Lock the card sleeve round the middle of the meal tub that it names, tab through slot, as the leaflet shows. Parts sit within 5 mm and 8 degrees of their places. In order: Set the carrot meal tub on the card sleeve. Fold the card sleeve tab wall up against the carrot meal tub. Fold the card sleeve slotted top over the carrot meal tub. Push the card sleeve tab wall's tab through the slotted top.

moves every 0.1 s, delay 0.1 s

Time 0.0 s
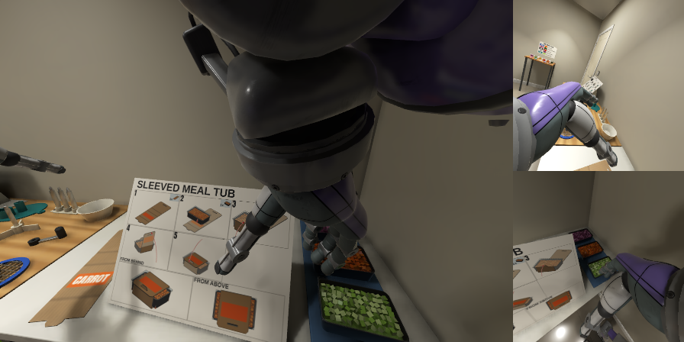C520 R508538286466593513586525544096t515488623i521606624m504606625r487607622e575490276 L400521319488547587597522501096t515512623i521394624m504394625r487393622e379519224

hold
B500501499
B498505497
B496510494
B494516492
B493521489
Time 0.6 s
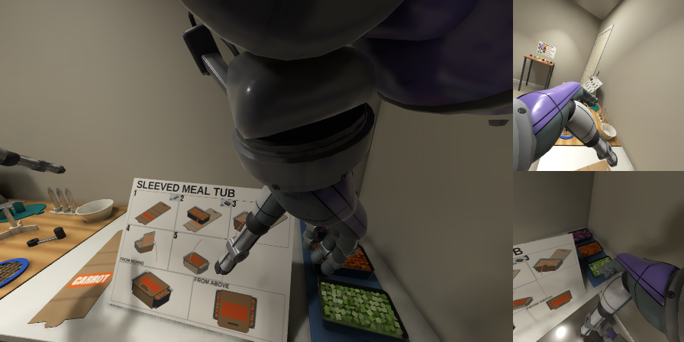C520 R508538286466593513586525544096t515488623i521606624m504606625r487607622e574490275 L400521319488547587597522501096t515512623i521394624m504394625r487393622e379519224

B491526486
B490530483
B489533481
B488535480
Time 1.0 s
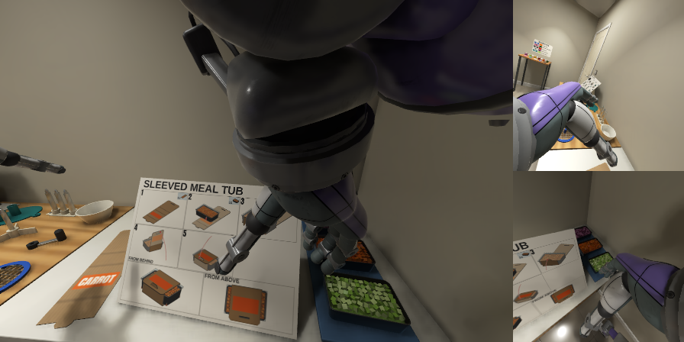C520 R508538286466593513586525544096t515488623i521606624m504606625r487607622e574490275 L400521319488547587597522501096t515512623i521394624m504394625r487393622e379519224

B487537480
B487538479
B487539478
B487539478
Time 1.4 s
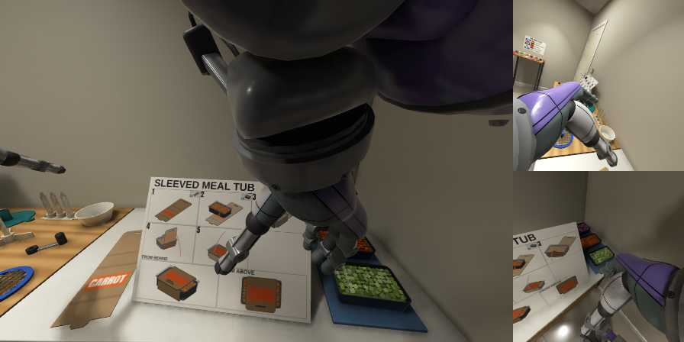C520 R508538286466593513586525544096t515488623i521606624m504606625r487607622e575490276 L400521319488547587597522501096t515512623i521394624m504394625r487393622e379519225

B488538479
B488536480
B489534481
B489531483
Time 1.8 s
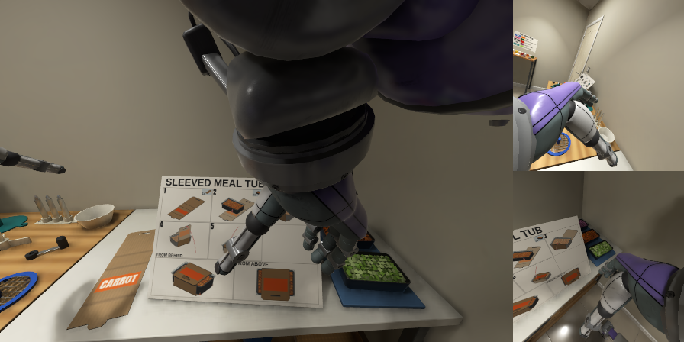C520 R508538286466593513586525544096t515488623i521606624m504606625r487607622e575490276 L400521319488547587597522501096t515512623i521394624m504394625r487393622e379519225

B491526486
B492523487
B494518490
B495513493
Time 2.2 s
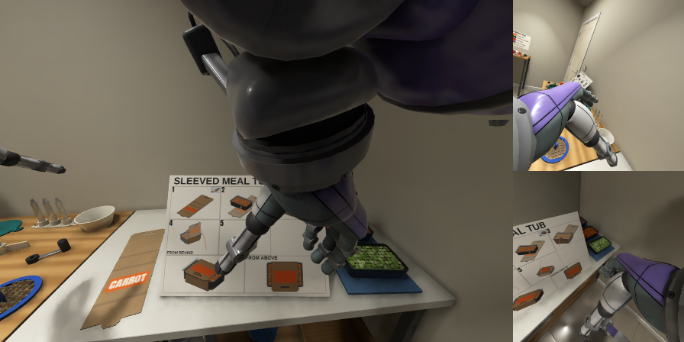C520 R508538286466593513586525544096t515488623i521606624m504606625r487607622e574490275 L400521319488547587597522501096t515512623i521394624m504394625r487393622e379519225

B497507496
hold
hold
hold
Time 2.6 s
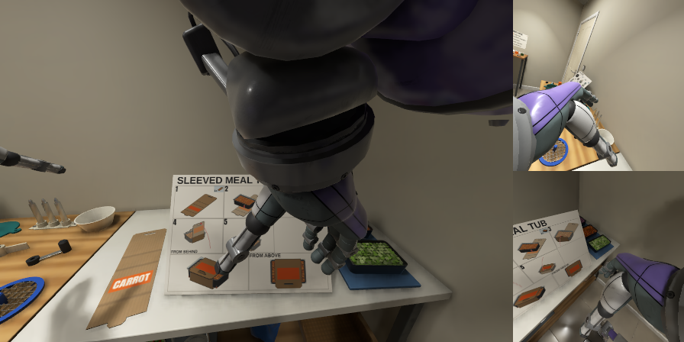C520 R508538286466593513586525544096t515488623i521606624m504606625r487607622e575490276 L400521319489547588598522501096t515512623i521394624m504394625r487393622e379519225

hold
hold
R512498515498499500500 L504501505500507504500
R526497530497498501500 L510502511501513508500
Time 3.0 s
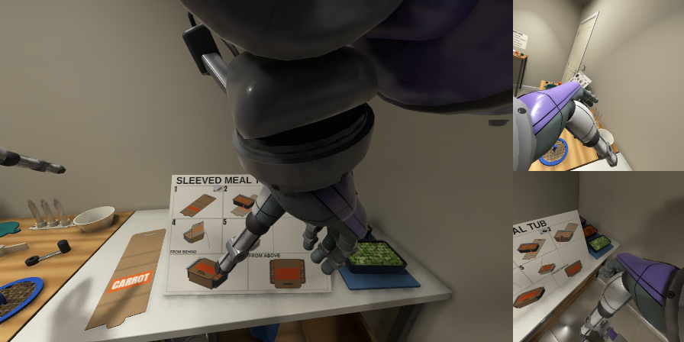C520 R508538287466593512586525544096t515488623i521606624m504606625r487607622e576491276 L400521319489547588597523500096t515512623i521394624m504394625r487393622e379520224

R534497538496498501500 L513503514502517510500
R532497537497498501500 L514503514502516510500
R531497537497497501500e525517496 L514503512502516510500
R531498538497496501500 L515504512503516511500
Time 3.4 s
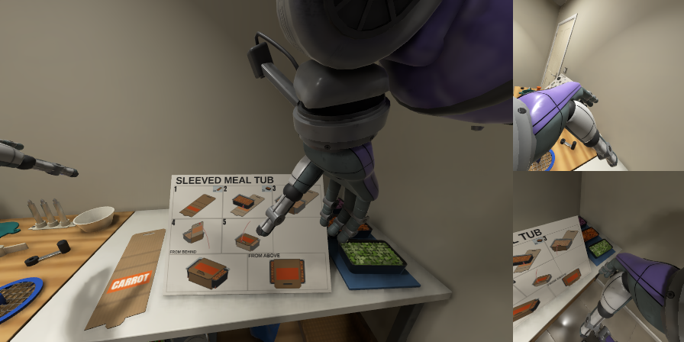C520 R521536302465593506584529546096t515488623i521606624m504606625r487607622e589500276 L406522324503545589591536479096t515512623i521394624m504394625r487393622e377533225

R531499537497496500500 L517504511504516511500
R531501537498496500500 L519505511504515512500
R531502537499495500500 L521506510504515512500
R531502537499494499500 L522507509505515512500
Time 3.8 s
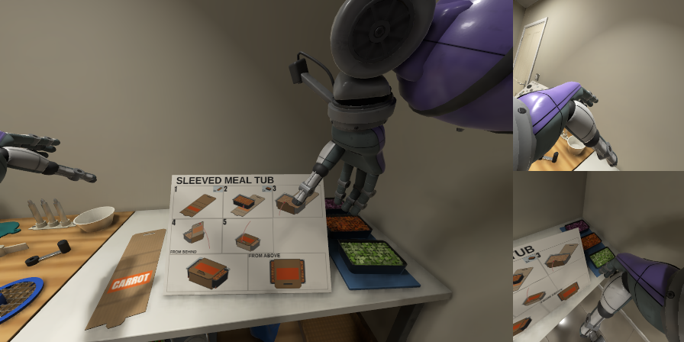C520 R533536317464593500581532549096t515488623i521606624m504606625r487607622e596507275 L413524329515542589577552463096t515512623i521394624m504394625r487393622e377546226

R531503538499493499500 L524507509505515512500
R529505537499492499500 L524507509505513512500
R530507538499491499500e504508501 L527508508506513513500
R529508537500490498500e502506501 L529509507506513513500
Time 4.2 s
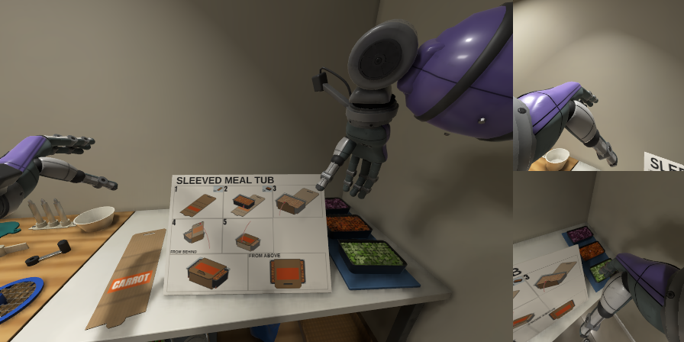C520 R544538330465593494576532556096t515488623i521606624m504606625r487607622e598510275 L422527332524540588560565454096t515512623i521394624m504394625r487393622e377550226

R529510537501489497500 L531510505506513513500e501505506
R528512536502488497500 L532511505506512514500e504518512
R526514536502486496500 L534511504506511514500
R525517535503485495500 L537512504506511515500
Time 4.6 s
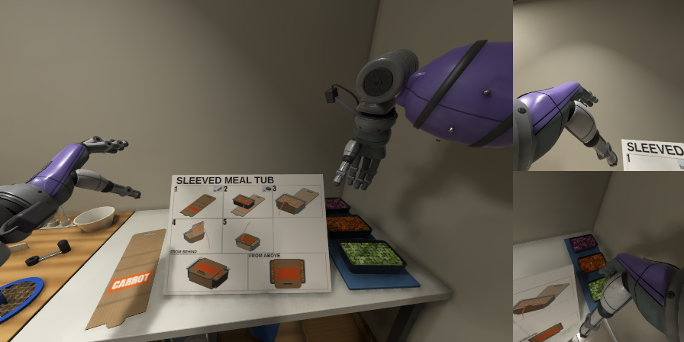C520 R557542345469594489568530567096t515488623i521606624m504606625r487607622e598513277 L435530334532538587538579451096t515512623i521394624m504394625r487393622e378552229

R522518532503485495500 L538512502506510515500
R520518529504485495500 L540513501507509516500
R517518526504485495500 L541514500506509516500
R515519524504485494500 L543515499506508516500
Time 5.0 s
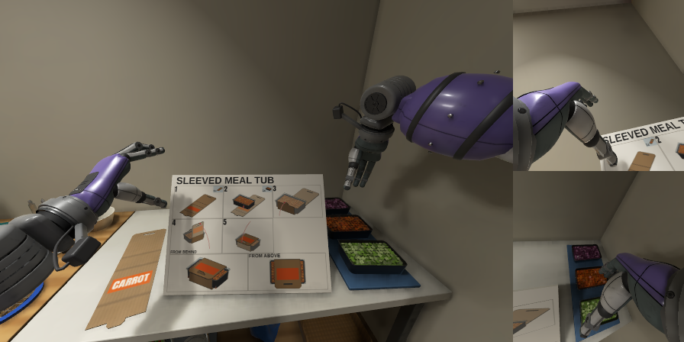C520 R568550360480597487552522582096t515488623i521606624m504606625r487607622e596519280 L453536335536538585509589456096t515512623i521394624m504394625r487393622e383565240

R513520521504484494500 L545515498506508517500e513514524
R512520519504484493500 L547516497506507517500e515511527
R511520517504486493500 L547516496505506517500
R509521516504485493500 L550517494504505518500
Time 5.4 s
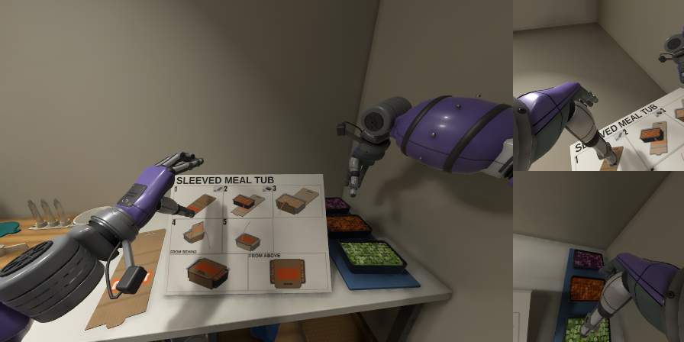C520 R573557367490599488536515592096t515488623i521606624m504606625r487607622e596522282 L469542335535540585486592463096t515512623i521394624m504394625r487393622e388569247

R508521514504486494500 L551517493504505518500
R507521512504486494500 L552518492504504518500
R506522511505486493500 L554519491503504519500e532506537
R506522510505485492500 L554519491502503519500e536503538
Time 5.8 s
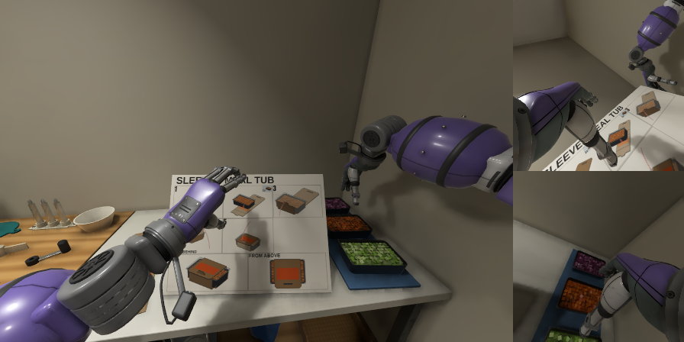C520 R577565374501600492518508598096t515488623i521606624m504606625r487607622e596527283 L490549332530543585461587470096t515512623i521394624m504394625r487393622e398574261

R505522509504485492500 L553519491502502519500e541502537
R504520508504486493500 L550518491502501517500e543502533
R503513505 L532511493501501511500e529500521
R501505502501497499500 L512504497e511500508
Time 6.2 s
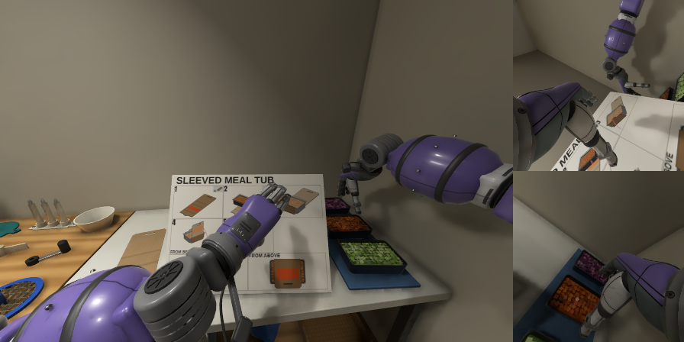C520 R580574378513599499497501600096t515488623i521606624m504606625r487607622e597531283 L511557329521547586439575474096t515512623i521394624m504394625r487393622e414576276

R499500500 Le501500500
L499499500
R501502500
R502515501
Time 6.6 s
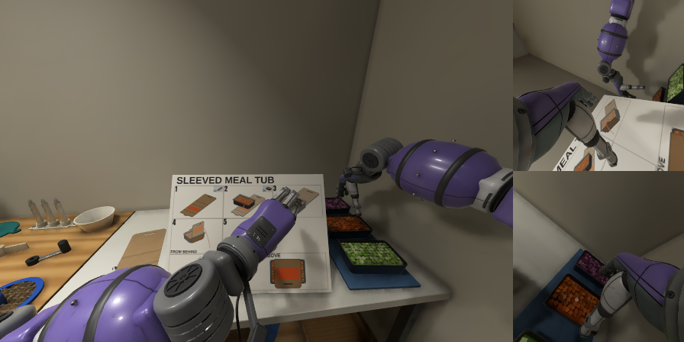C520 R580575378514599501495500600096t515488623i521606624m504606625r487607622e597532283 L514558328519547586436572475096t515512623i521394624m504394625r487393622e417576278

R503527502
R502532502
R502530501
R501526500
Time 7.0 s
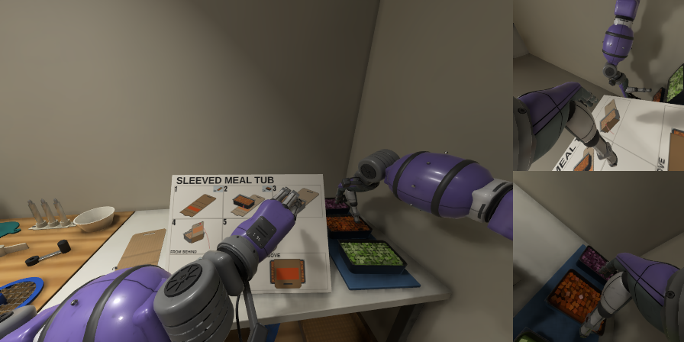C520 R581586379514599500495500600096t515488623i521606624m504606625r487607622e597537283 L514558328519548586436572474096t515512623i521394624m504394625r487393622e417576278

R501521500
R500520500
R500517500
R499511500
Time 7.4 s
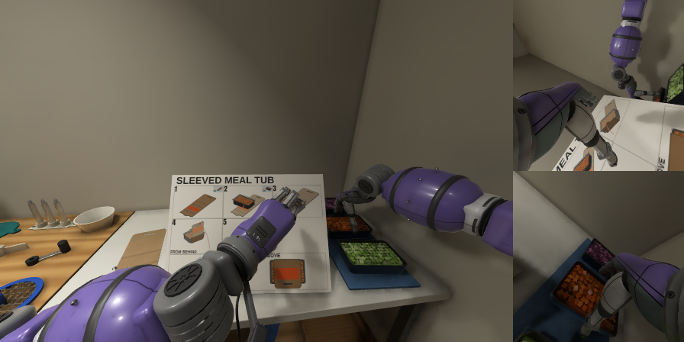C520 R581594379514599501495500600096t515488623i521606624m504606625r487607622e597540283 L514558328520547586436572475096t515512623i521394624m504394625r487393622e417576278

hold
R500500500
hold
hold
R500500500
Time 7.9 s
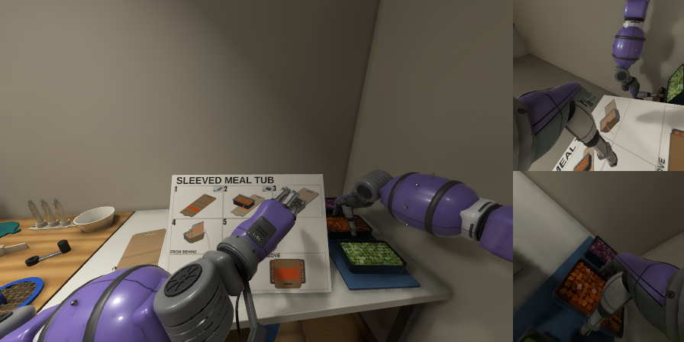C520 R581597379514599501495500600096t515488623i521606624m504606625r487607622e597542283 L514558328519547586436572475096t515512623i521394624m504394625r487393622e417576278

Rt500505501i500495501m500494500r500495500
Rt500511501i500489501m500489500r500489500
Rt500504501i500498501m500499500r500494500
Rt500509502i500497501m500501500
Rt500520504i500492503m500499501r500499500
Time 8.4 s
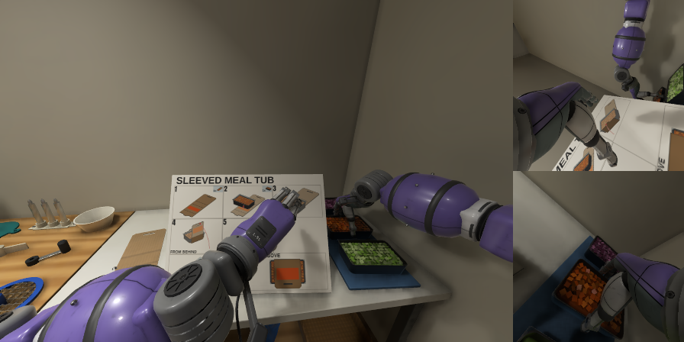C520 R581597379514599501495500600095t515492624i521602625m504601625r487600622e597542283 L514558328519547586436572474096t515512623i521394624m504394625r487393622e417576278

Rt500526504i499485504m500494501r500497500
Rr500496501
Rt501528503i499484503m500494500r500495501
hold
Ri500484503r500497500
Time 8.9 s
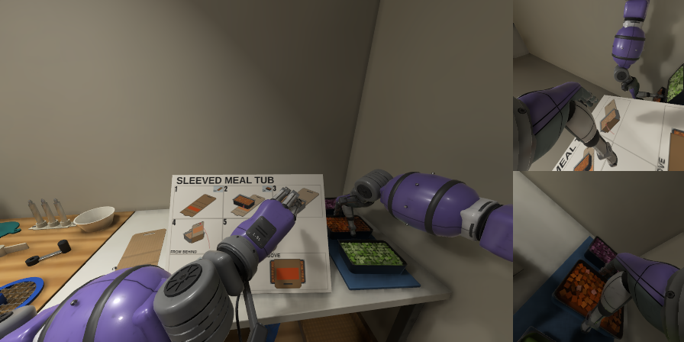C520 R581596379514599501495500600093t515492624i521601625m504599626r487598622e597541283 L514558328520547586436572475096t515512623i521394624m504394625r487393622e417576278

R500497500500500499500
R500489500
R500480500
R500474500
R500472499r500496501
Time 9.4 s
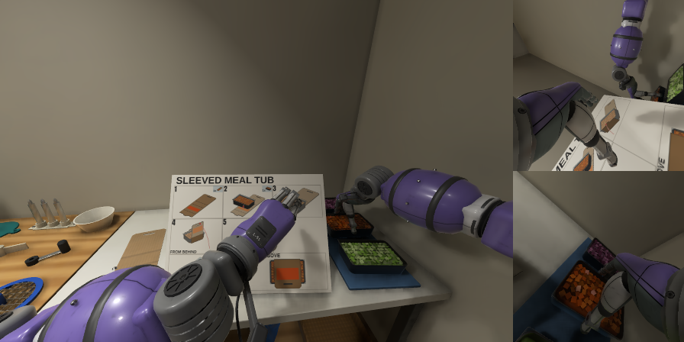C520 R581591379514599501495500600093t515492624i521601626m504598626r487598622e598539283 L514558328519548586436572474096t515512623i521394624m504394625r487393622e417576278

R500472500
R499478500
R499489500m500496500r500497500
R500497500
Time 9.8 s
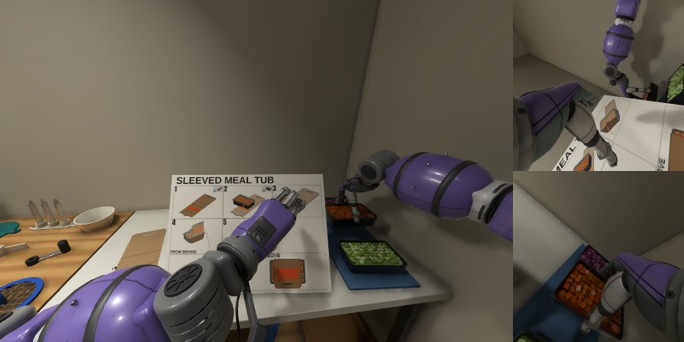C520 R581582379514599501495500600093t515492624i521601626m504598626r487598622e597535283 L514558328520547586436572475096t515512623i521394624m504394625r487393622e417576278

hold
hold
R498478496500502500500
R497458492500503500500
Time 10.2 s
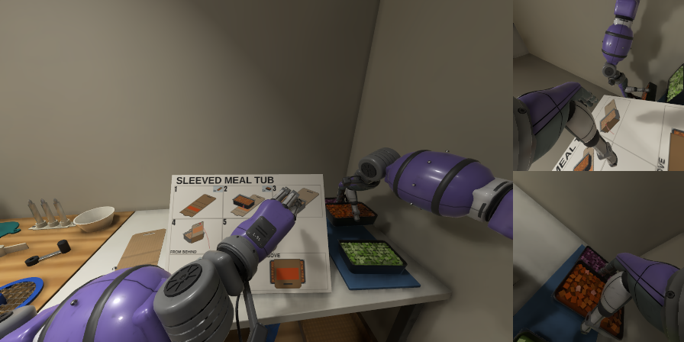C520 R581582379514599501495500600093t515492624i521601626m504598626r487598622e597535283 L514558328519548586436572474096t515512623i521394624m504394625r487393622e417576278

R496445490501504500500e503473495
R496448489500504500500e499472495
R496448489500504500500e497473497
R495448489499504500500
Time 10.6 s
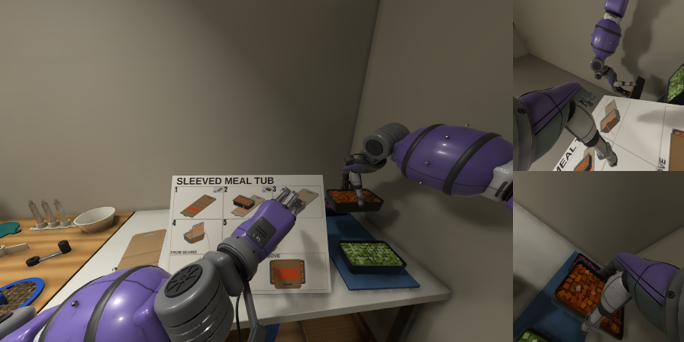C520 R580564376514599501500499600093t515492624i521601626m504598626r487598622e598526281 L514558328520547586436572475096t515512623i521394624m504394625r487393622e417576278

R495445490500504500500
R496450490500504500500
R496447490500504500500
R497449489500505500500
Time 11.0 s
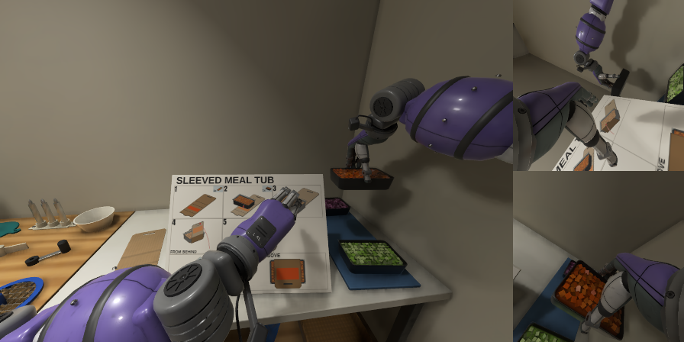C520 R578539371514599500506499600093t515492624i521601626m504598626r487598622e594514280 L514558328519547586436572475096t515512623i521394624m504394625r487393622e417576278

R496449490500504500500
R496452491500504500500
R497467494
R499488497
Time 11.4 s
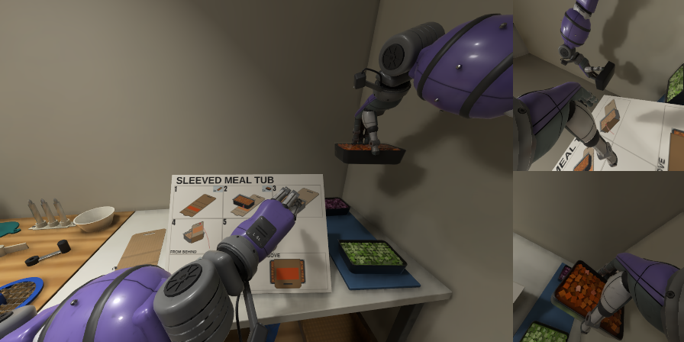C520 R577521367513599499512500599093t515492624i521601626m504598626r487598622e589506280 L514558328519547586436572475096t515512623i521394624m504394625r487393622e417576278

hold
hold
R500499500
Ri499486503r501496501
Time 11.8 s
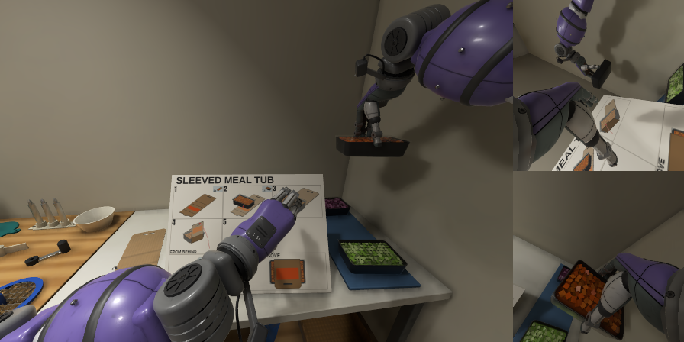C520 R576518366514599499513500599093t515492624i521601626m504598626r487598622e588505280 L514558328519548586436572474096t515512623i521394624m504394625r487393622e417576278

hold
B500503501
Rr500497500 B499507501
B498511502
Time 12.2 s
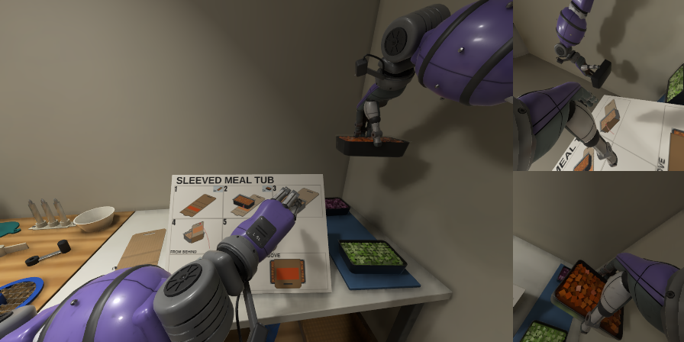C520 R576518366514599499513500599092t515492624i521601626m504598626r488598622e587505280 L514558328519548586436572475096t515512623i521394624m504394625r487393622e417576278

B497514503
B496517503
B496521504
B496524504
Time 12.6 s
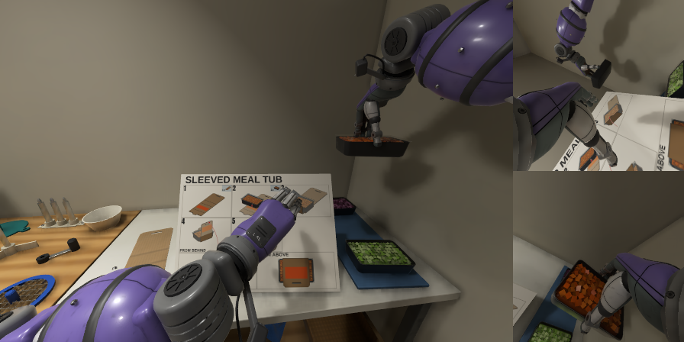C520 R576518366514599499513500599092t515492624i521601626m504598626r488598622e587505280 L514558328519548586436572474096t515512623i521394624m504394625r487393622e417576278

B495527505
B494529505
B494532506
B494534507
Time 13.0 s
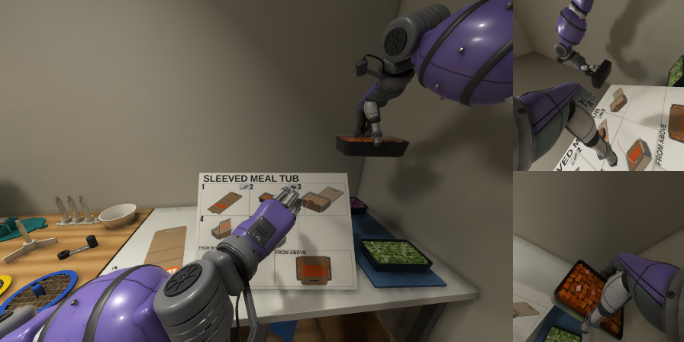C520 R576518366514599499513500599092t515492624i521601626m504598626r487598622e586505280 L514558328519547586436572474096t515512623i521394624m504394625r487393622e415576277

B493537507
B493537507
R499499499 B493538507
B492540508
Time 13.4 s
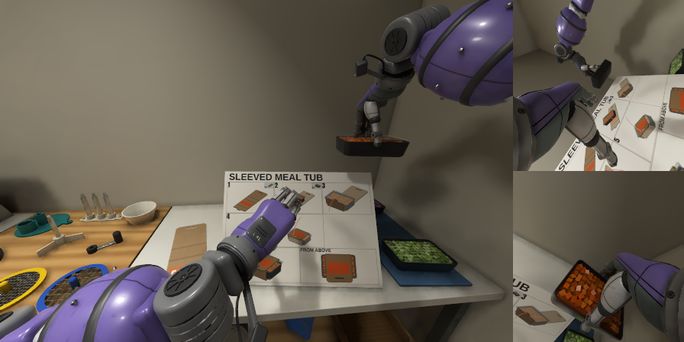C520 R576518366514599499513500599092t515492624i521601626m504598626r487598622e585505280 L514558328520547586436572475096t515512623i521394624m504394625r487393622e415576277

B492541508
B492542508
B492541508
B492541507
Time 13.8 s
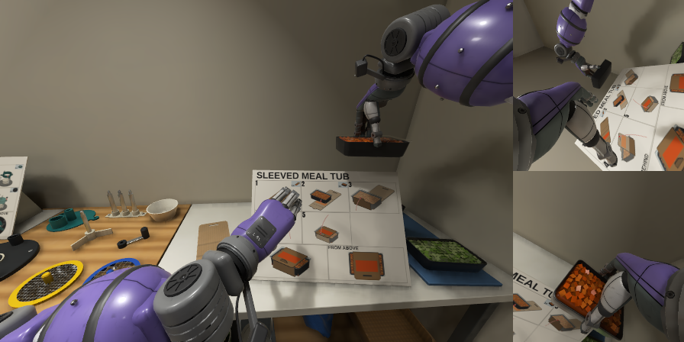C520 R576518366514599499513500599092t515492624i521601626m504598626r487598622e586505280 L514558328520547586436572475096t515512623i521394624m504394625r487393622e415576277

B492540507
B492539507
B493538508
B493537507
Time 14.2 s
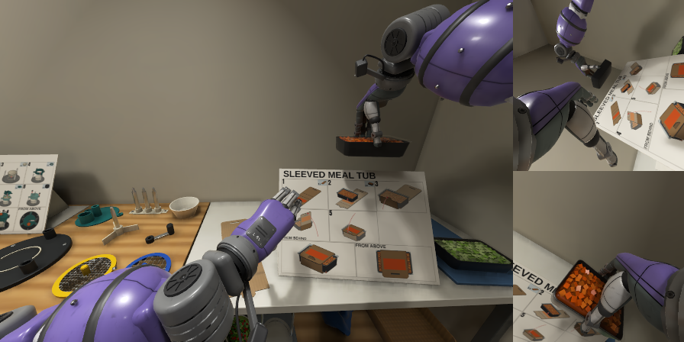C520 R576518366514599499513500599092t515492624i521601626m504598626r487598622e585505280 L514558328520548586436572475096t515512623i521394624m504394625r487393622e415576277

B494535507
Ri500487502r500496501 B494533506
B494530506
B494527505
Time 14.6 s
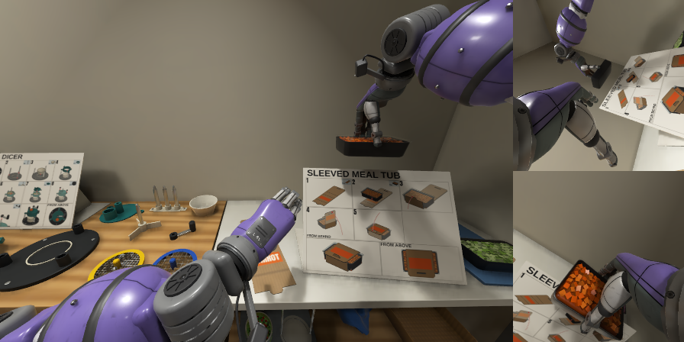C520 R576518366514599499513500599093t515492624i521601626m504598626r487598622e588505280 L514558328520547586436572475096t515512623i521394624m504394625r487393622e417576278

L501500500500500501500 B495525505
Rt500529503r500497500 B496522504
B497519503
B497516503
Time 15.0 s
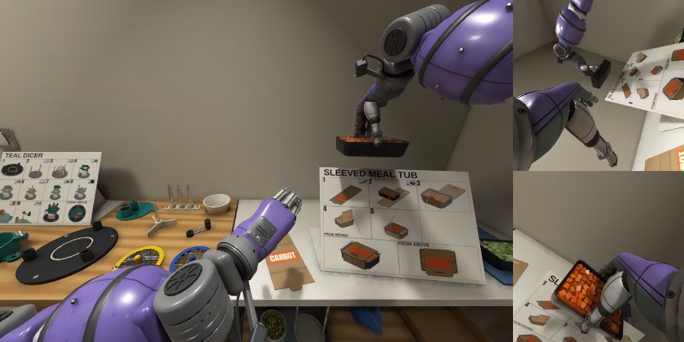C520 R576518366514599499513500599093t515492624i521601626m504598626r487598622e588505280 L514558328519548586435572475096t515512623i521394624m504394625r487393622e417575278

B498511502
B499508502
hold
hold
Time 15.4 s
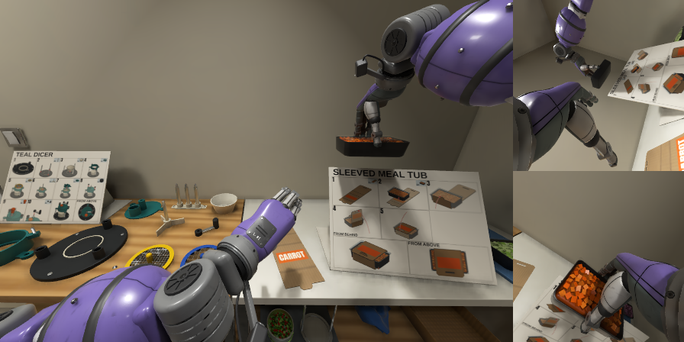C520 R577518366514599499513500599093t515492624i521601626m504598626r487598622e588505280 L514558328519548586435572475096t515512623i521394624m504394625r487393622e417575278

hold
hold
hold
hold
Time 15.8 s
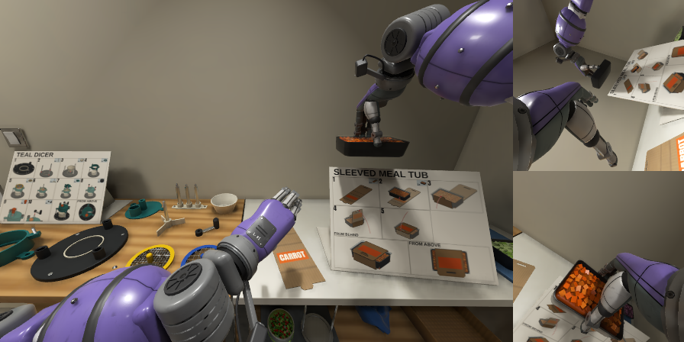C520 R576518366514599499513500599093t515492624i521601626m504598626r487598622e587505280 L514558328519548586435572474096t515512623i521394624m504394625r487393622e417575278

hold
hold
L514509502501504506500
L527518504502508513500
